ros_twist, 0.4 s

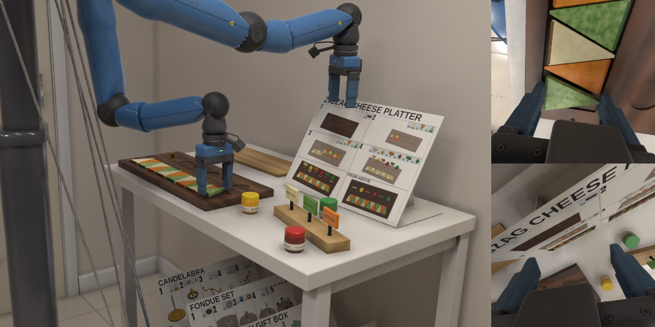R 716 -44 272, 0 0 -100, 0 -100 0, 94. L 360 -28 41, 0 0 -100, 94 34 0, 71. Base. Camera -23 -1486 520, 30 92 -26, 95 -30 2

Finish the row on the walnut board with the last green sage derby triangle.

right_twist: {linear: {x: 0.000, y: 0.000, z: 0.000}, angular: {x: 0.00, y: 0.00, z: 0.00}}
right_gripper: {position: 0.094}
left_twist: {linear: {x: -0.003, y: 0.005, z: -0.015}, angular: {x: 0.02, y: -0.01, z: 0.00}}
left_gripper: {position: 0.085}
cmd_vel: {linear: {x: 0.000, y: 0.000}, angular: {z: 0.000}}
